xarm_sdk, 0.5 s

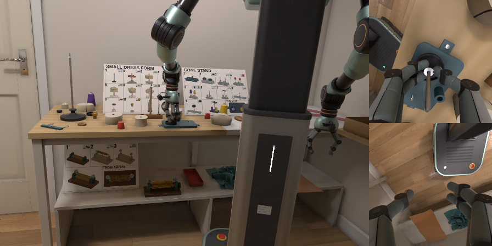R 111 -246 767, 0 0 -100, 0 100 0, 59, tips 0 -39 145, 12 38 146, -12 38 146. L 266 424 796, 0 0 -100, 69 72 0, 7, tips 0 13 144, 12 -11 146, -12 -13 146. Base. Camera -1032 174 1151, 95 13 -27, 15 -99 6
right.set_servo_cartesian([111.4, -245.6, 767.0, 180.0, -0.1, -180.0])
right.set_gripper_position(400)
right.move_thumb(0.0, -38.9, 145.4)
right.move_index(11.5, 37.6, 146.4)
right.move_middle(-11.5, 37.6, 146.4)
left.set_servo_cartesian([265.9, 423.6, 796.1, -179.9, 0.1, 136.2])
left.set_gripper_position(49)
left.move_thumb(0.0, 12.7, 144.1)
left.move_index(11.5, -10.8, 145.9)
left.move_middle(-11.5, -12.6, 146.0)
base.move(0.0, 0.0, 0.0)

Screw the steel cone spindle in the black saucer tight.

right.set_servo_cartesian([111.4, -245.5, 767.1, 180.0, -0.1, -180.0])
right.set_gripper_position(403)
right.move_thumb(0.0, -39.2, 145.5)
right.move_index(11.5, 37.9, 146.4)
right.move_middle(-11.5, 37.9, 146.4)
left.set_servo_cartesian([266.7, 422.4, 796.3, -179.9, 0.2, 107.3])
left.set_gripper_position(0)
left.move_thumb(0.0, 5.0, 141.1)
left.move_index(11.5, -4.8, 143.7)
left.move_middle(-11.5, -5.4, 143.2)
base.move(-0.1, -0.1, 0.0)
